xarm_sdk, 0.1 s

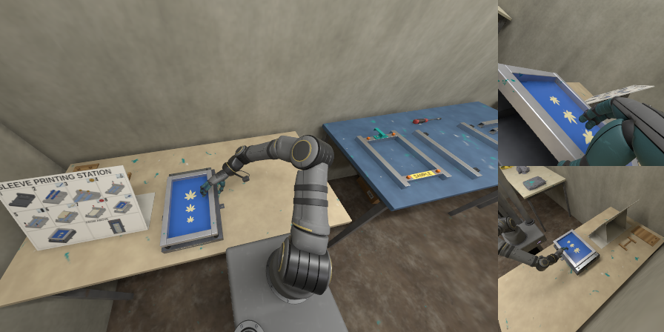R 417 210 101, -19 32 -93, -18 92 36, 58, tips 13 13 104, 18 83 105, 3 84 105. Base. Camera 15 142 737, 62 -14 -77, -22 -98 0
arm.set_servo_cartesian([416.5, 210.1, 100.7, 159.0, -6.7, -166.6])
arm.set_gripper_position(611)
arm.move_thumb(12.6, 13.0, 104.4)
arm.move_index(17.8, 83.4, 105.2)
arm.move_middle(3.2, 83.6, 105.4)
base.move(0.0, 0.0, 0.0)

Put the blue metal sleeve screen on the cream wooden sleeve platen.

arm.set_servo_cartesian([407.3, 184.0, 139.3, 159.0, -6.8, -166.5])
arm.set_gripper_position(610)
arm.move_thumb(12.5, 13.1, 104.4)
arm.move_index(17.5, 83.7, 105.4)
arm.move_middle(3.0, 84.0, 105.4)
base.move(0.1, -0.1, 0.0)
